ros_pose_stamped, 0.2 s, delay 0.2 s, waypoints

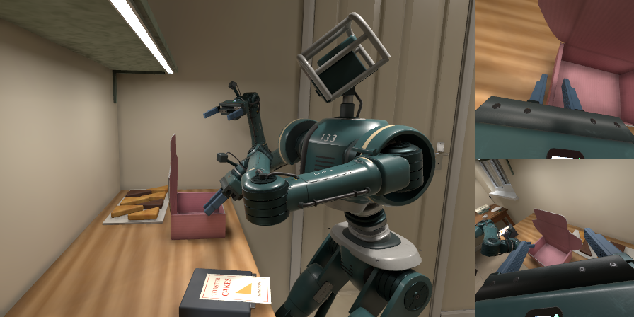R 329 -360 1199, 78 54 -32, 58 -81 3, 110. L 414 -69 941, 70 -8 -71, -11 -99 0, 30. Base. Camera 564 771 1224, -26 -95 -16, -96 26 2
right_pose: {position: {x: 0.3287, y: -0.3603, z: 1.1995}, orientation: {x: -0.770, y: -0.256, z: -0.560, w: 0.167}}
right_gripper: {position: 0.1100}
left_pose: {position: {x: 0.4137, y: -0.0692, z: 0.9415}, orientation: {x: 0.924, y: -0.053, z: 0.378, w: 0.020}}
left_gripper: {position: 0.0298}
base: {forward: 0.0000, left: 0.0000, turn_left: 0.000}

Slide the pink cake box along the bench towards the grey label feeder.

right_pose: {position: {x: 0.3287, y: -0.3604, z: 1.1995}, orientation: {x: -0.770, y: -0.256, z: -0.560, w: 0.167}}
left_pose: {position: {x: 0.4279, y: -0.0722, z: 0.9075}, orientation: {x: 0.924, y: -0.053, z: 0.378, w: 0.020}}
base: {forward: -0.0005, left: 0.0000, turn_left: 0.000}
